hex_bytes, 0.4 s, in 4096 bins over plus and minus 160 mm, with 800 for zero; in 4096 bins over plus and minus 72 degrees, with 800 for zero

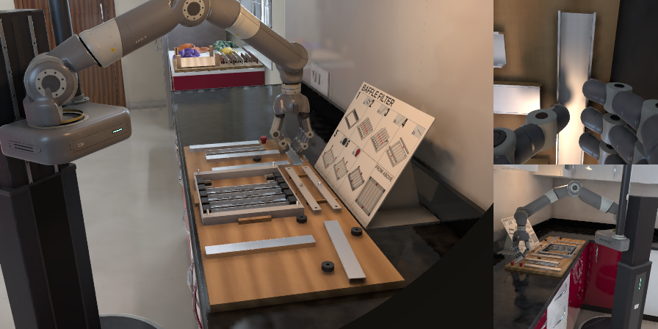R 130 534 1564, 0 100 0, 99 0 17, 10, tips 0 -18 176, 30 15 179, 0 15 178, -30 15 178. Base. Camera 586, -1 36 93, 100 3 0

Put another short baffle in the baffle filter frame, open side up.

7BD7B56317ED7FD7B9FFF800800800800800800800800800800800800800800800
